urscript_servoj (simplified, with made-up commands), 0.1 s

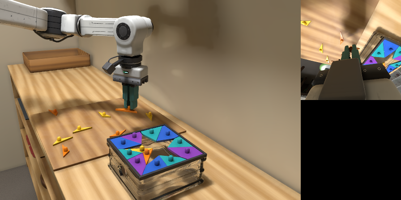R joints -41 76 90 101 -76 -92 -91, 769 -88 130, 0 0 -100, 52 -85 0, 11. Torso joints 442. Base. Camera 422 -757 440, 49 79 -37, 85 -52 2
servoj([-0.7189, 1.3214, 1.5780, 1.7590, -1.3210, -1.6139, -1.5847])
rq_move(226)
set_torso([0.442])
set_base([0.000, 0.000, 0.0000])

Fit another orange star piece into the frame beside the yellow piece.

servoj([-0.5828, 1.3102, 1.5474, 1.7760, -1.3231, -1.6420, -1.8657])
rq_move(254)
set_torso([0.440])
set_base([0.000, 0.000, 0.0001])
